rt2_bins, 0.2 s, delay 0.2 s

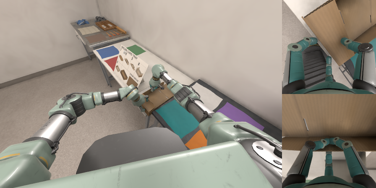R 635 -219 840, 8 4 -100, 6 100 5, 0, tips 0 -5 145, 6 3 145, -9 5 145. L 481 -95 866, 18 -35 -92, 41 -82 39, 71, tips 0 43 146, 38 -22 147, -37 -22 147. Base. Head -10 52. Camera 101 -13 1500, 60 -11 -79, -17 -98 0

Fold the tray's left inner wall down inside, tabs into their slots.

0 128 128 128 128 128 128 225 128 128 128 128 128 128 128 128 128 128 128 128 128 128 128 117 128 128 128 128 128 128 128 128 128 128 128 128 128 128
